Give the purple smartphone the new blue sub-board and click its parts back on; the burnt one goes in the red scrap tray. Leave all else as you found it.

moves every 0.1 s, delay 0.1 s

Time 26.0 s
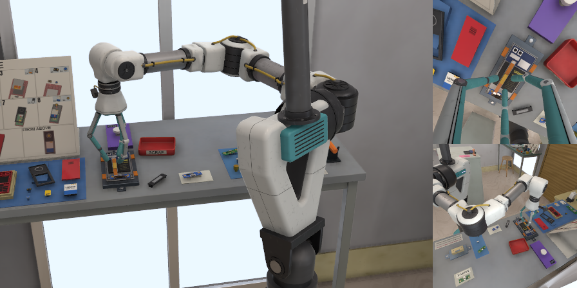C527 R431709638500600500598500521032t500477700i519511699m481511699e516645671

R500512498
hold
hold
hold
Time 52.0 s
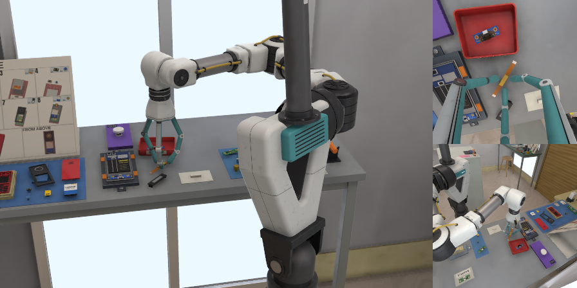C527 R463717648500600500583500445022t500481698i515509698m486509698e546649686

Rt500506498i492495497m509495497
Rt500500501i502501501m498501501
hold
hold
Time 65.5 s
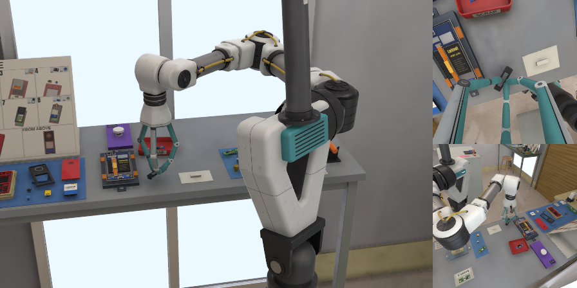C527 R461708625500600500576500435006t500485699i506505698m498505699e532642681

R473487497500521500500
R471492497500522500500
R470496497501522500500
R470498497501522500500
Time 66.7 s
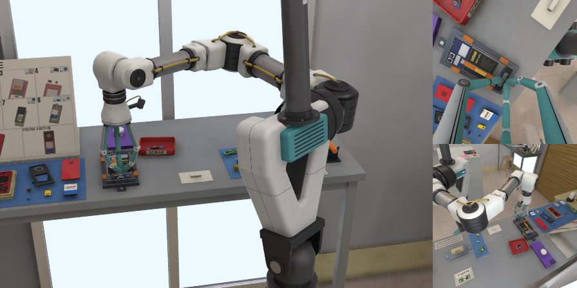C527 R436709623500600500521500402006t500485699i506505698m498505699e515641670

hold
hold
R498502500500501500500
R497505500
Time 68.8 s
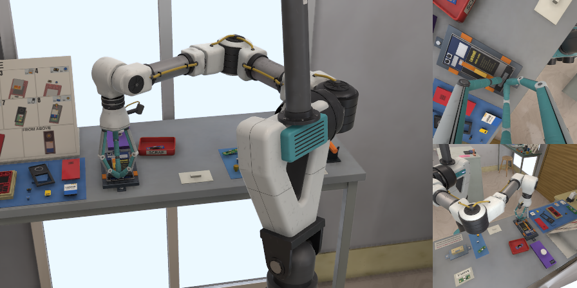C527 R435712624500600500519500402007t500486699i506506698m498506699e514643670

R501498498
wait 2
Ri488491494
Rt500508498i495495497m505493496
Rt500495500i509503500m489502499
Rt500486501i518509502m478508501
R500499499t500485500i518510502m476510501
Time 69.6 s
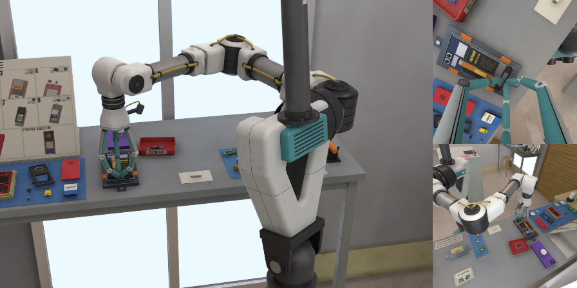C527 R435712623500600500519500402012t500483699i510506697m493506698e514643670

Rt500490500m485508501
Rt500498500m495503500
hold
hold
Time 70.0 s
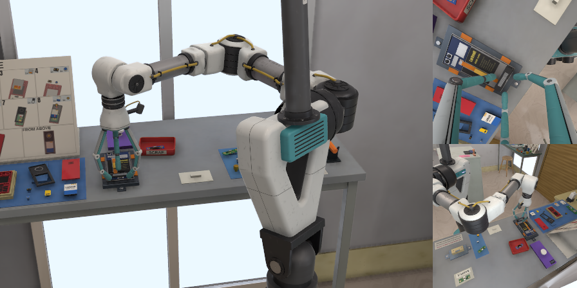C527 R435712624500600500519500402046t500471699i526515699m474515699e514643670

hold
R500498498
R500497498
R500494499
R499488504
R498482512
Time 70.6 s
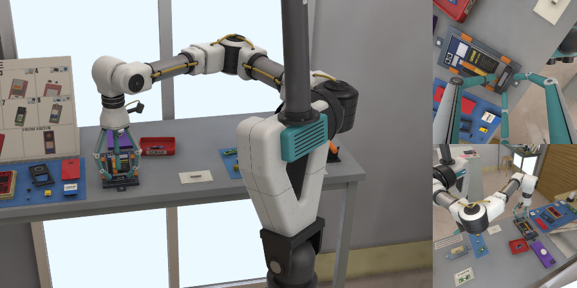C527 R435711624500600500519500402046t500471699i526515699m474515699e514642670

R496483528e508491505
R494487544e512493508
R492493555
R492496560
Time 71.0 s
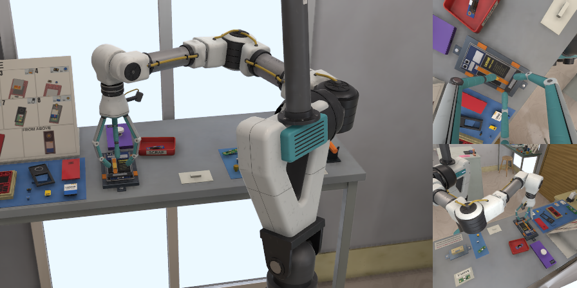C527 R433706636500600500519500402046t500471699i526515699m474515699e518639672

R491498560
R491499561
R491499561
R491499561e501500500
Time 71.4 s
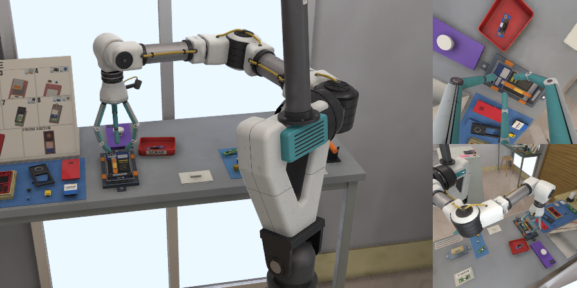C527 R430706657500600499519499402046t500471699i526515699m474515699e520641674

R492499561
R492499561
R492499560
R491500558
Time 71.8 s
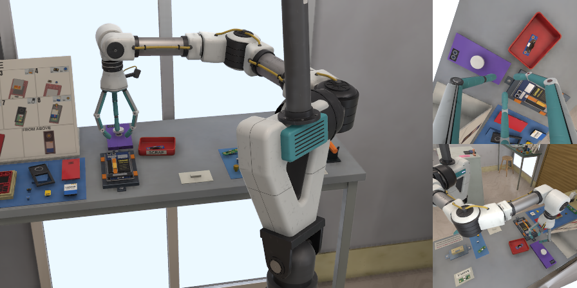C527 R427706678500600499519499402046t500471699i526515699m474515699e519641673

R493501548
R495504536
R498503520
R499502509
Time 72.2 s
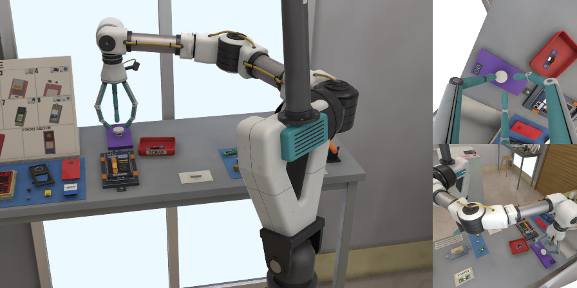C527 R425707692500600499519499402046t500471699i526515699m474515699e514641670

hold
hold
hold
hold
R501505499
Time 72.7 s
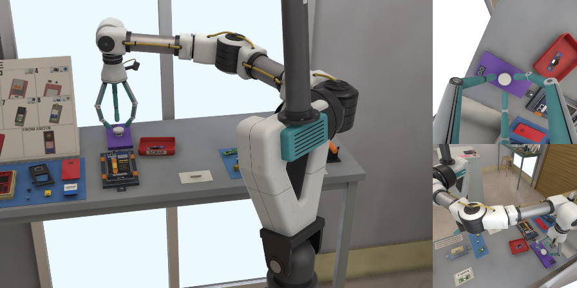C527 R424707693500600500519500402046t500471699i526515699m474515699e514642670

R501511499
R501516499
R500515499
R500512499e498505499
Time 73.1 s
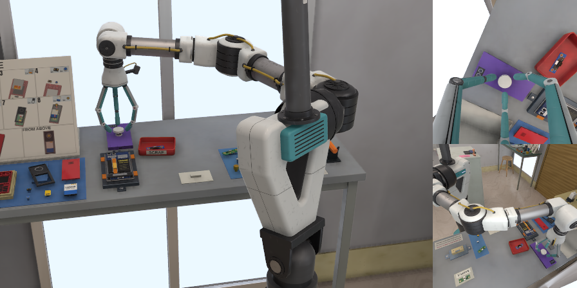C527 R425712694500600500519500402046t500471699i526515699m474515699e514644670

R500509498
R501505498
hold
hold
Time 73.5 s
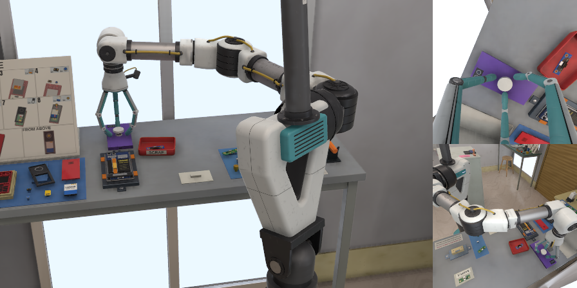C527 R425715693500600500519500402046t500471699i526515699m474515699e515645671

hold
Rt500502500i498499500m502499500
Rt500505500i496498500m504498500
Rm504498500
Rt500505500i496498500m504498500
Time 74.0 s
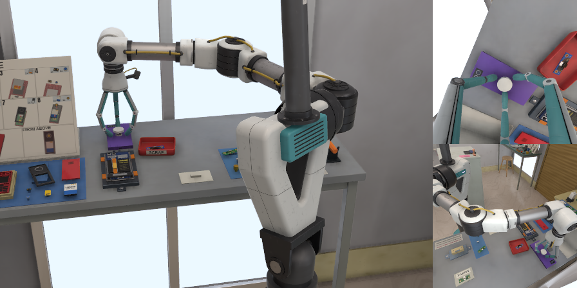C527 R425715693500600500519500402038t500475699i522513699m477513699e515645671

Rt500505500i496498500m504498500
Ri496498500m504498500
Rt500505500i496498500m504498500
Rt500505500i496498500m504498500
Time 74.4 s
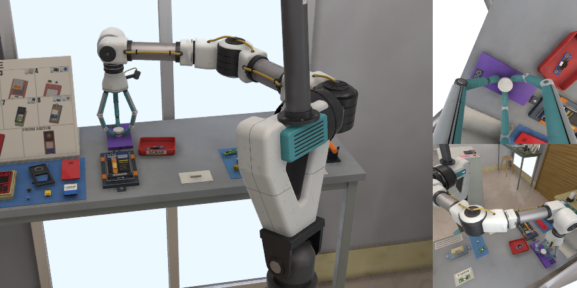C527 R425715693500600500519500402029t500480699i518511699m481511699e515645671

Rt500499500i500499500m500499500
Rt500503499i494496498m506496498
Rt500508497i489493496m512493496
Rt500513495i485492494m516491494
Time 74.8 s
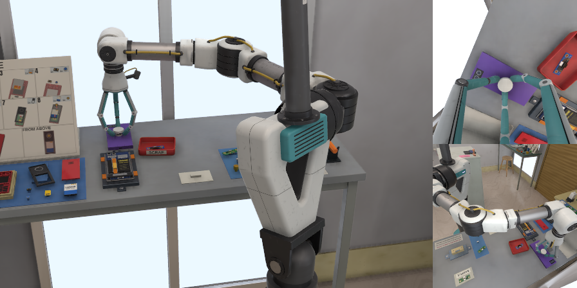C527 R425715693500600500519500402024t500482699i516509699m484509699e515645671

Rt500512496i487493495m513492495
Rt500510497
R500498499
R500497499
R500495498
